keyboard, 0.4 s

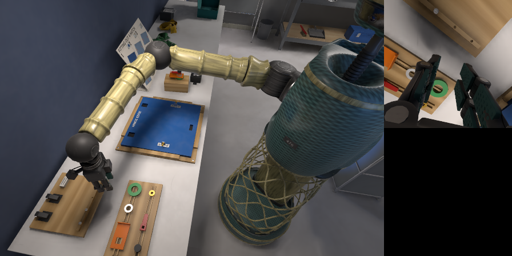R -289 747 342, 1 100 0, -21 0 98, 35. Base. Camera 873, 4 77 64, 100 -5 0

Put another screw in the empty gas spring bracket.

> a50 f23 s64 e18
